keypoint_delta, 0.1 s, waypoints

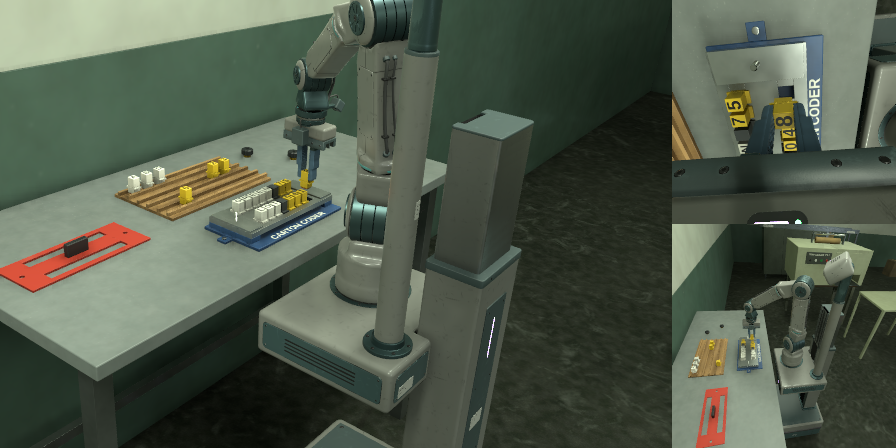R -22 628 1577, -1 100 0, 81 1 -59, 19. Base. Camera 723, 3 43 90, 100 -7 0

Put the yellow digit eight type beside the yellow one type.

R502522500510500493494499505 B500500500
